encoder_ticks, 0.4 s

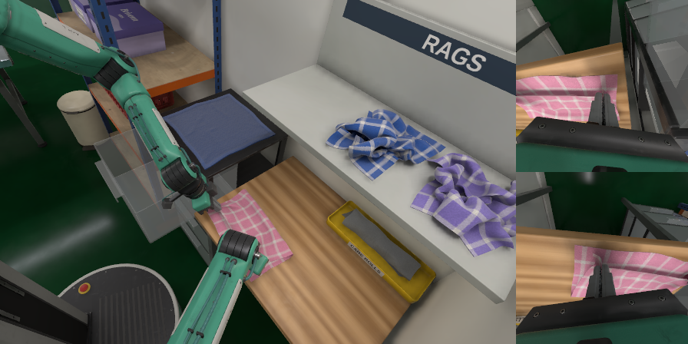R joints 27 26 -60 88 31 -62 15, 550 -95 832, 28 20 -94, -60 80 0, 2. L joints 39 32 -89 97 13 -64 80, 502 105 831, 46 -4 -88, 8 100 0, 2. Torso joints 860. Base. Camera 400 -368 1575, 29 59 -76, 94 -34 9
2354,2341,1369,3044,2399,1340,2215,2,2487,2407,1039,3153,2192,1320,2954,2,860,0,0,2048

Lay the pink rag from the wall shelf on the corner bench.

2346,2351,1370,3056,2396,1341,2218,3,2478,2407,1038,3163,2182,1311,2961,3,860,0,0,2048
